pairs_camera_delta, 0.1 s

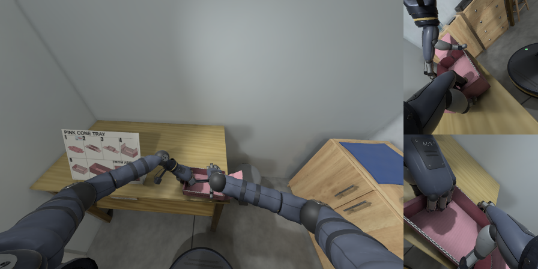R 46 261 727, 0 75 66, -3 -66 75, 96, tips 16 -36 106, 21 130 107, 4 130 108, -12 131 105, -30 124 85. L -91 275 751, 0 72 70, -98 -14 14, 6, tips 16 -40 123, 21 -61 125, 5 -61 124, -12 -62 121, -27 -61 109. Base. Camera 1541, 0 -72 -70

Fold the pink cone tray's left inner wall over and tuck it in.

R: position x=+0 y=+1 z=+2 rotation rx=+0.3 ry=+0.0 rz=-0.1 thumb thumb_x=+1 thumb_y=+3 thumb_z=+2 index index_x=+0 index_y=-2 index_z=+1 middle middle_x=+0 middle_y=-1 middle_z=+0 little little_x=+0 little_y=+1 little_z=-1 | L: position x=-1 y=+3 z=+1 rotation rx=-0.1 ry=-0.1 rz=+0.3 grip=-6 thumb thumb_x=+0 thumb_y=-2 thumb_z=+0 index index_x=+0 index_y=+2 index_z=-1 middle middle_x=+0 middle_y=+1 middle_z=+0 ring ring_x=+0 ring_y=+1 ring_z=+0 little little_x=+0 little_y=+0 little_z=+0 | base forward=+0 left=+0 turn_left=+0.0
